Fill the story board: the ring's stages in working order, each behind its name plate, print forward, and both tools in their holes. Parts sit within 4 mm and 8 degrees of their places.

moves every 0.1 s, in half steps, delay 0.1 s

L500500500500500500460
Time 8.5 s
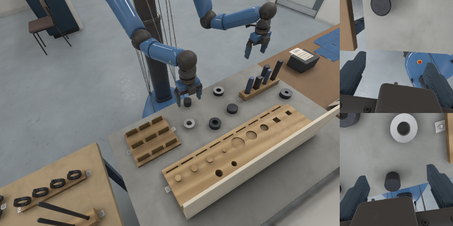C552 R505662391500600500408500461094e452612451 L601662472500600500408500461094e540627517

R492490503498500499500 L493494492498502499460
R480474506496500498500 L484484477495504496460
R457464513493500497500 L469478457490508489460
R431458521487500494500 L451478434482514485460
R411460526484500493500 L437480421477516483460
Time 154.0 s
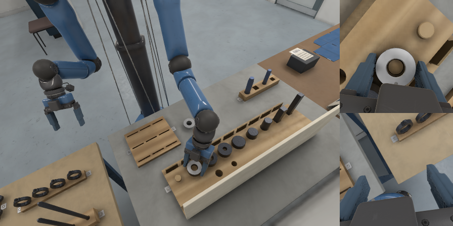C552 R382641347508587451401500483094e380634443 L506675313480591465414500550064e497624410

L500468500
L499456511
L498452528503500499500
L499460555506500496511
L498476582509500495500
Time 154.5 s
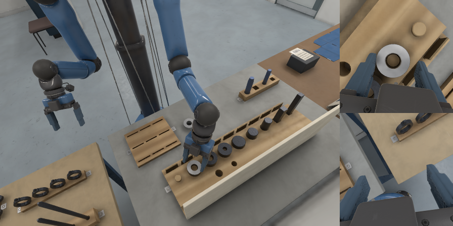C552 R382641347508587451401500483094e380634443 L506665317481592466414500550064e496626414

L496494601510500493500
L496508606510500493500
L498518607511500494500
L498524605511500494500
L497530602511500494500
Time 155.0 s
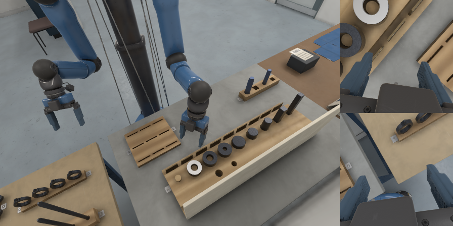C552 R382641347508587451401500483094e380634443 L505666345486596475414501550075e490633435

L496536601511500494500
L495540597511500496500
L496546591509500495500
L499544570506500496500
L499538541505500498500
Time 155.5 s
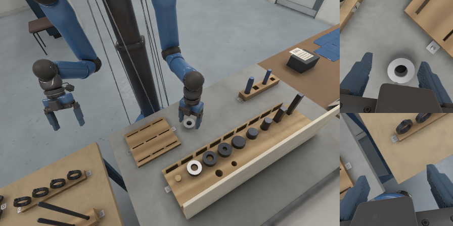C552 R382641347508587451401500483094e380634443 L504677371491598483414501550075e484634457

L501526518
L500512504
hold
hold
L499498502
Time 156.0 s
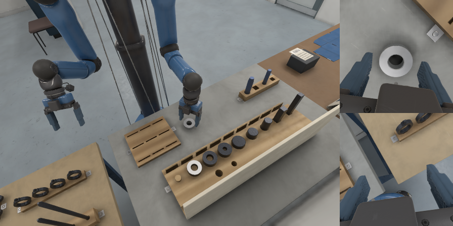C552 R382641347508587451401500483094e380634443 L504682375491598485413500550075e483634459

L499506502
L500518500
L498526499500502500487
L498528499
L500520500
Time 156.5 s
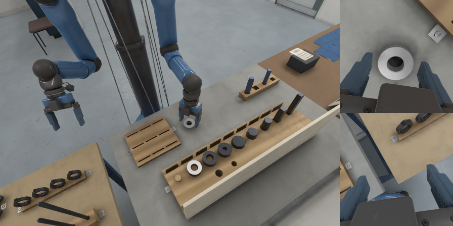C552 R382641347508587451401500483094e380634443 L504685375491598485414500551075e483634459

L500508500
hold
hold
L500498500500500500460
L500500500500500500460
